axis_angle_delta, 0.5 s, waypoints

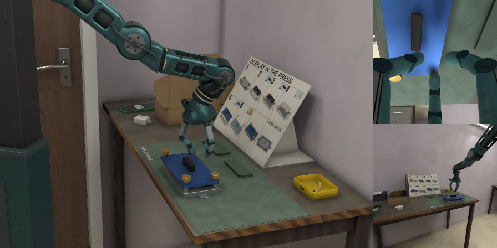R 312 -399 108, 6 -10 -99, 23 -97 11, 36, tips 0 -27 152, 23 13 152, -23 13 153. Base. Camera -1162 -755 731, 91 25 -34, 27 -96 2

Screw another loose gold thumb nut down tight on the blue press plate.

position: 2.1 2.7 -0.3; rotation: -0.05 0.10 0.99 54.4; gripper: 3.6; thumb: 0.0 0.1 0.1; index: 0.0 0.0 0.0; middle: 0.1 -0.1 -0.1
